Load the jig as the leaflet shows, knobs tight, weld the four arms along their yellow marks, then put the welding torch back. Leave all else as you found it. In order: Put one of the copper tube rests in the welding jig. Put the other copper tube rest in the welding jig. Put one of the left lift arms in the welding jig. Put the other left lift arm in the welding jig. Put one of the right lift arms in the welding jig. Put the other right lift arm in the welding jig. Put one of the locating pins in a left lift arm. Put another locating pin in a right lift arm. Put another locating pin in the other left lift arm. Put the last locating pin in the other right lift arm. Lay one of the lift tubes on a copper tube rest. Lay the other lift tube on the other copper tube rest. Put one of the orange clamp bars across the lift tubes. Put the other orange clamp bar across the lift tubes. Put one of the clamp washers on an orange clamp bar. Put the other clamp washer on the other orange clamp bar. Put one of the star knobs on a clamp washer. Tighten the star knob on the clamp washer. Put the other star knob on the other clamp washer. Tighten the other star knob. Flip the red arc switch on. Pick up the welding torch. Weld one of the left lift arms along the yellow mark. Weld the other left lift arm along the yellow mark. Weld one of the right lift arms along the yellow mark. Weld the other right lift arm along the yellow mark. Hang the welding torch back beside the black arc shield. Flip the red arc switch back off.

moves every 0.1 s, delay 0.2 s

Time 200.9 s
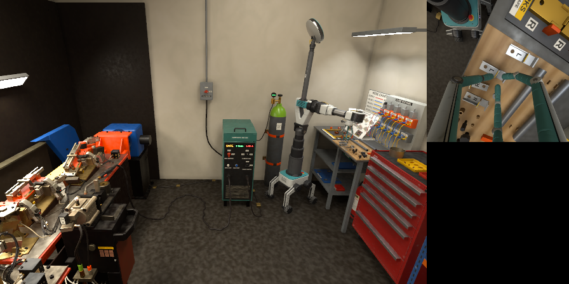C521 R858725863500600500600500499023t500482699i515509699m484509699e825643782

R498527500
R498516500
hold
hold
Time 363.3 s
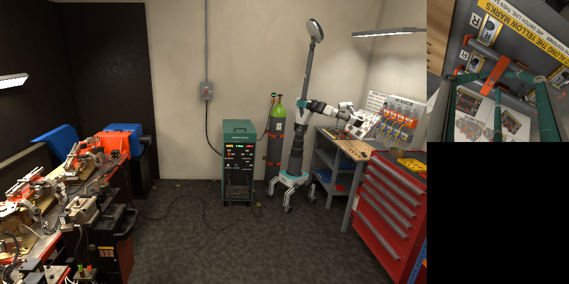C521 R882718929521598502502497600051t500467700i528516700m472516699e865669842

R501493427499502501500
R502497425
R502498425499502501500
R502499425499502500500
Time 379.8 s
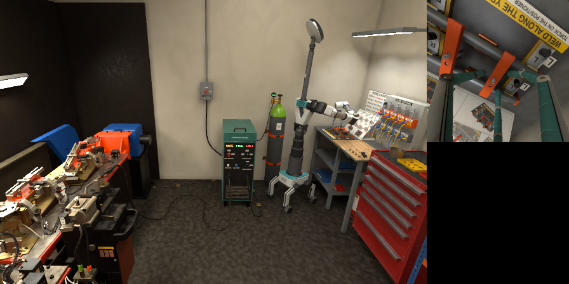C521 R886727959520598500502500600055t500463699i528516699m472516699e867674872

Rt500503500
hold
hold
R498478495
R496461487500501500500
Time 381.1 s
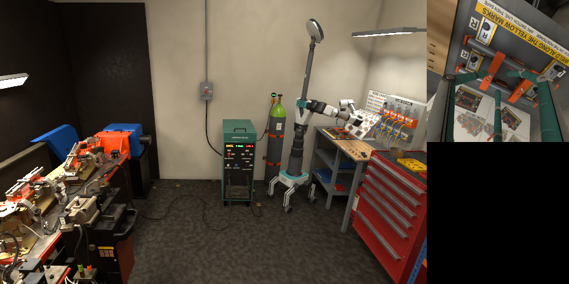C521 R881716931516599500506499600053t500467699i528516699m471516699e867671849

R487499427500503505500
R487499427500504504500
R487498427499504504500
R488498427499504504500
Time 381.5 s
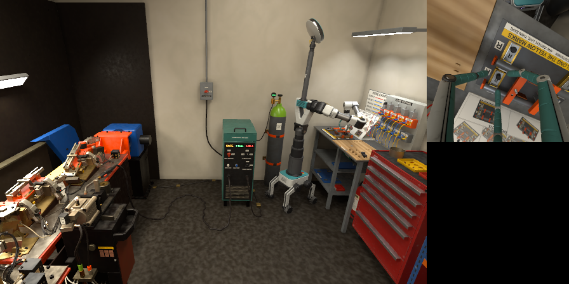C521 R877717905510599501510498599053t500467699i528516699m471516699e857668820

R488498427499503504500
R488498427500503504500
R487498427500503504500
R487499427500503504500
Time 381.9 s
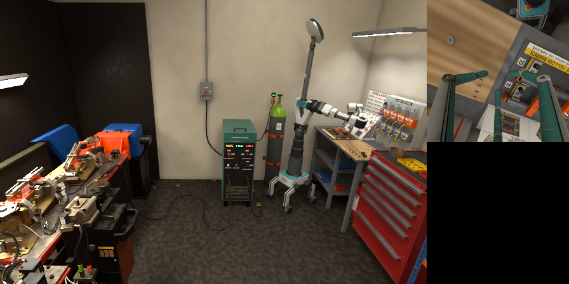C521 R873717881506600500514499599053t500467699i528516699m471516699e843658798

R488501428500503504500
R489505431500503504500
R490518437500503503500e447443475
R491530446e459458484
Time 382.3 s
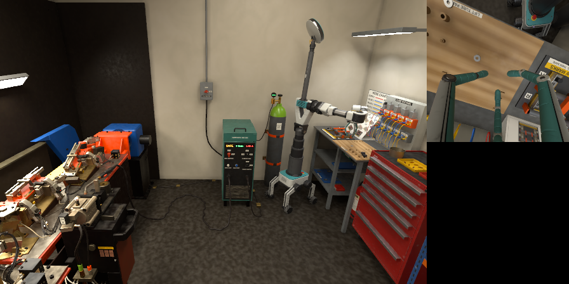C521 R869717858502600500517499599053t500467699i528516699m471516699e824638781

R493528463
hold
R497506492
hold
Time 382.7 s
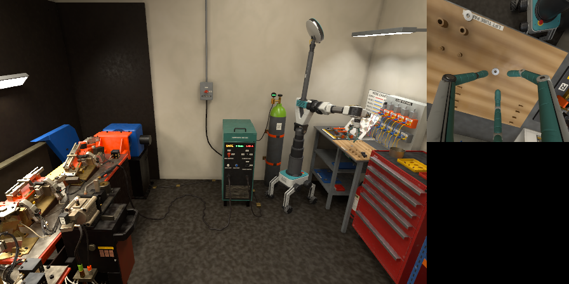C521 R867725844500600500519500598053t500467699i528516699m471516699e813627777

hold
hold
R499501501t500505500i496498500m505498500
R499503501t500510500m508495500
R499506501t500505500i496498500m504498500
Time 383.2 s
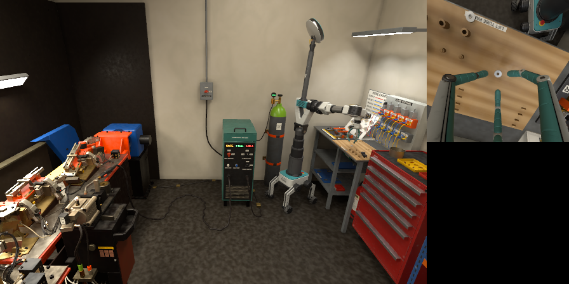C521 R867726843500600500519500598052t500467699i528516699m471516699e813627777

R499506501t500504500i497498500m504498500
R499506501i497498500
R499507501t500504499i497498499m504497499
R499512501500500501500t500501500i499499500m501499500
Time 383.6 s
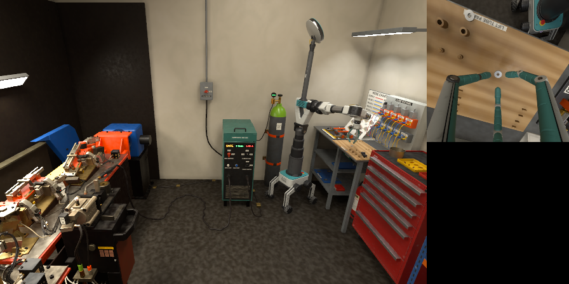C521 R867728843500600500519500598037t500476699i522513699m479513699e814628777

R498517501t500502500i498499500m503498500
R498520501t500506498i493496498m507496498
R499520501t500499500i500500501m499501500
R499514500
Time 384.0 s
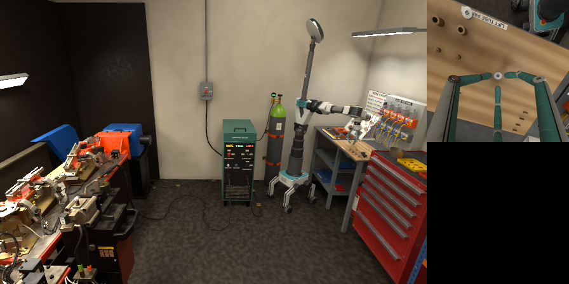C521 R867732843499600500519500598030t500479699i520511699m482510699e815630778

hold
Rm498501501
hold
R499500501
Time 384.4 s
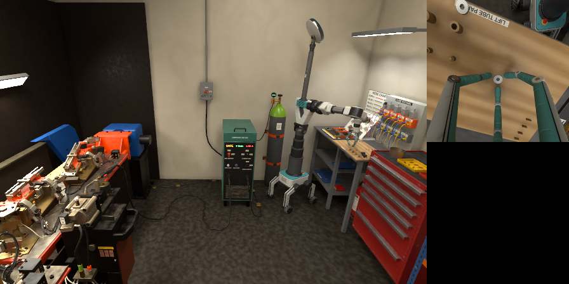C521 R867737843499600500519500598033t500477699i520511699m480512699e816631778

hold
Rt500504500i496498500m504498500
hold
Rt500504500m504498500
Rt500504500i496498500m504498500
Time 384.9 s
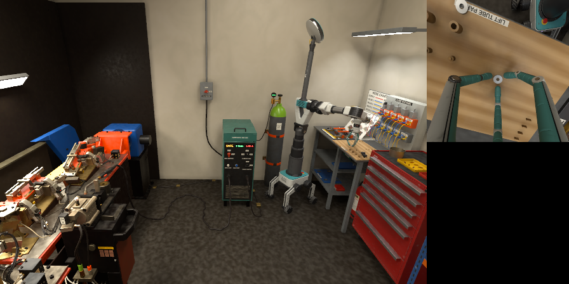C521 R867737843500600500519500598029t500479699i519510699m482511699e816631778

Rt500504500i496498500m504498500
Rt500504500i496498500m504498500
Rt500504500i496498500m504498500
Rt500499500i496498500m499500500
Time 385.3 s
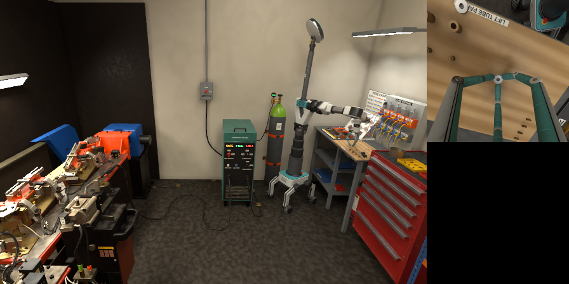C521 R867737843500600500519500598019t500485699i514508699m486508699e816631778

Rt500502499i496497498m504497498
Rt500506498i492495497m509495497
Rm508495497
Rm507496498
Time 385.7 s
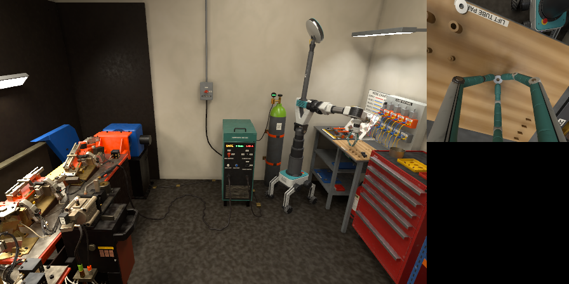C521 R867737843500600500519500598015t500486699i512507699m488507698e817631778

Rt500504499i493496498m506496498
Rt500505498i492496497m508496497
Rt500506498i491495497m509495497
Rt500507498i489494496m511494496
R498497502
R500481508499499500500
R501462518500497500500
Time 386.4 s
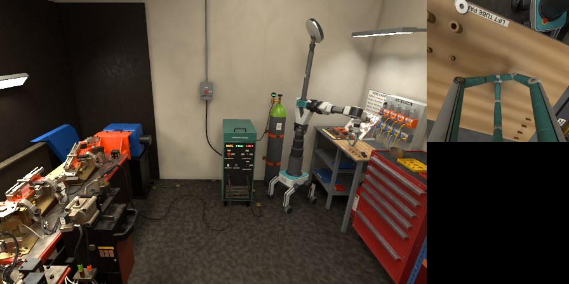C521 R867737843500600500519500598010t500490698i511506698m490506698e816631778

R504447530500495499500
R505445540500493500500
R506456551500491500500
R508469559500490500500
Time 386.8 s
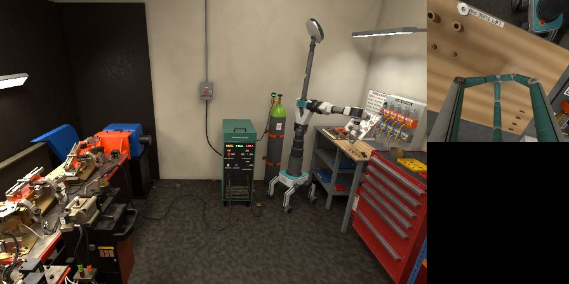C521 R868726849500600500516500599010t500490698i510506698m489505698e819633779

R509483566500490500500
R510491570499490500500
R510496573499490500500
R510498573499490500500e553545561
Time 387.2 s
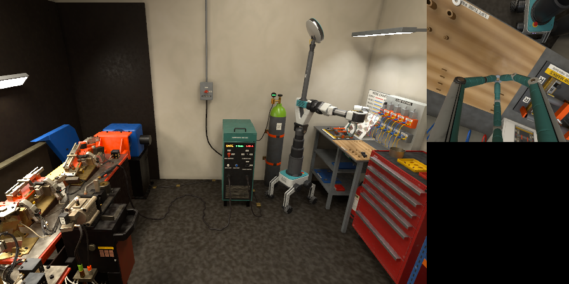C521 R871717864500600500506500600010t500490698i510506698m489505698e830645785

R510498573500490499500
R510498573500490499500
R510498574500490499500e539514565
R510498574500490499500e535506565
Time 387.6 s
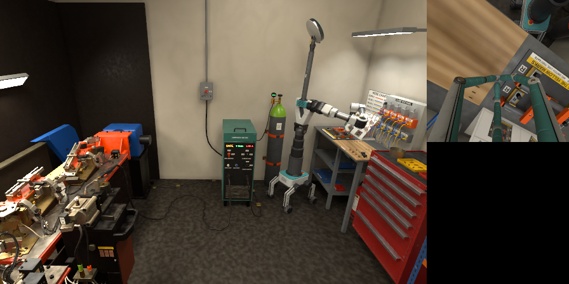C521 R875716890499600500494500600010t500490698i510506698m489505698e852664811

R510498573500490499500e532494562
R510499573501490499500e527494563
R510499573501490499500e523493563
R510499573501490500500e520488564
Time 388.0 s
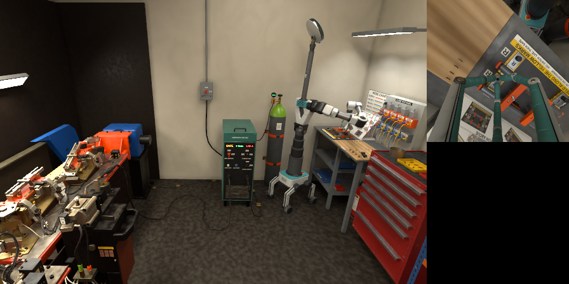C521 R879716913500600499483501599010t500490698i510506698m489505698e864665833

R510498573500490499500e516487565
R510499572500491499500e512489565
R510502571501493499500
R509506565
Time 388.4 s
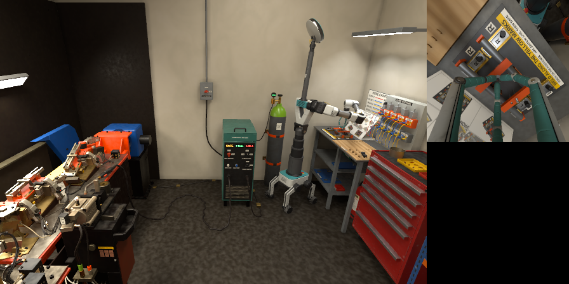C521 R883716937499600499472501596010t500490698i510506698m489505698e870661854

R506506547501498499500
hold
hold
hold
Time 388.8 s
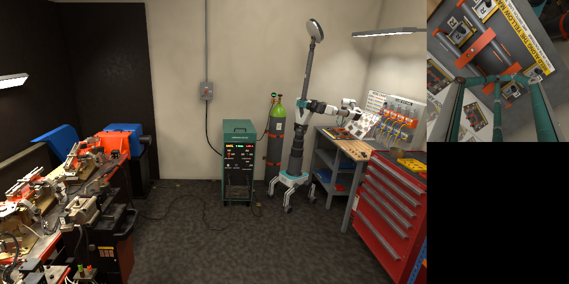C521 R886718956499600499467500595010t500490698i510506698m489505698e871661871

hold
hold
hold
R498501500
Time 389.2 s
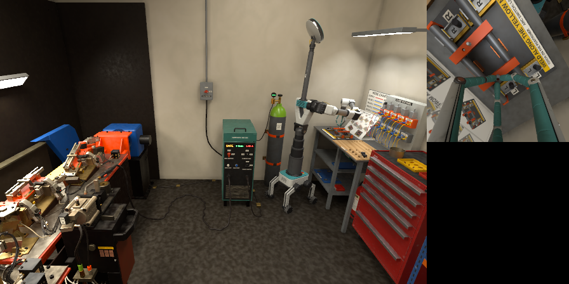C521 R886718957500600500467500594010t500490698i510506698m489505698e871661871

R498504500
R499507500
R499508500
R499506501
hold
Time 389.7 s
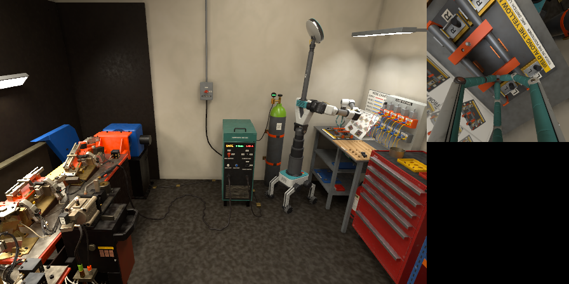C521 R886720957500600500467500594010t500490698i510506698m489505698e870662870

hold
hold
hold
R498504500
R498508500
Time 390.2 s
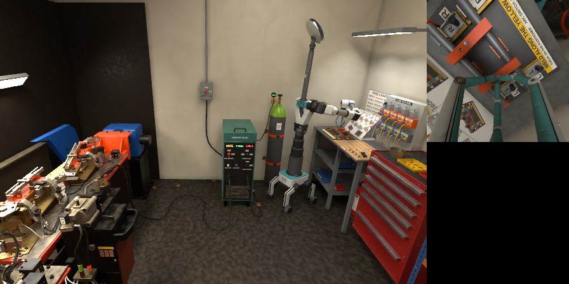C521 R886721957500600500467500595010t500490698i510506698m489505698e870662870

R498509500
R499505500
hold
hold
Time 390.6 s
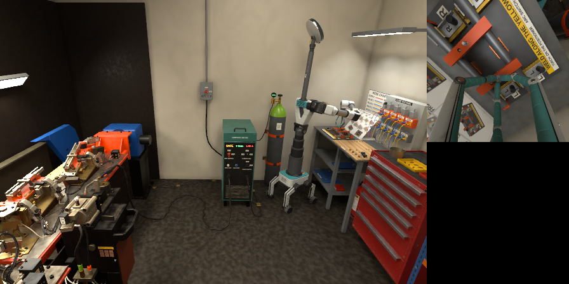C521 R886724957500600500467500594010t500490698i510506698m489505698e870663870

Rt500505498i491494496m510496496
Rt500499500i498498499m503500499
Rt500492501i505502501m496504501
Rt500490502i508504502m493505502
Rt500490502i509505502m492506502
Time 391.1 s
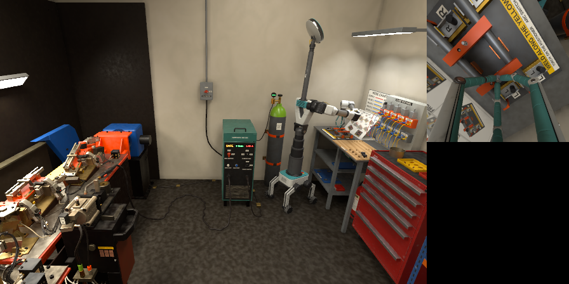C521 R886724957500600500467500595010t500489698i510506698m489505698e870663870

Rt500496501i505503501m496503501
Rt500499500i503502500m498501500
Rt500501500
Rm500499500
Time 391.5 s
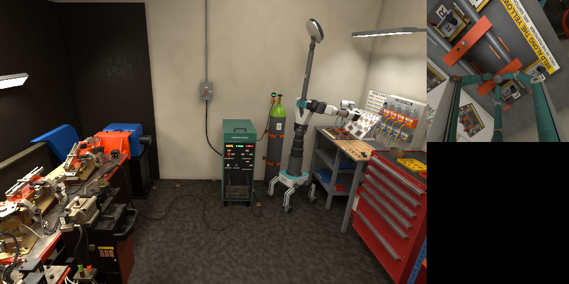C521 R886724957500600500467500595029t500479700i518510700m482511700e870664870

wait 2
R496484493t500497500i503502501m498502500
R493472483i504502501
R487471465500502500500i502501500
R481481449500503500500i500500499
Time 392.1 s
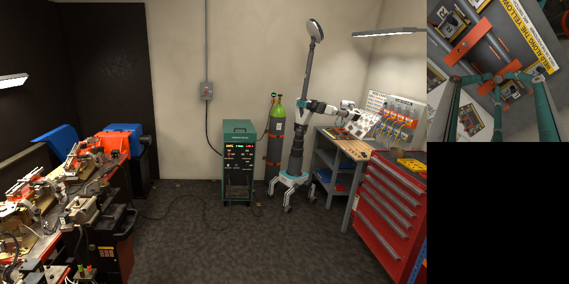C521 R885721955500600500467500595034t500477700i521512700m480512700e870662868

R478492438500505500500
R476497433500505501500i499499500
R475499432499505501500
R475499432499505501500
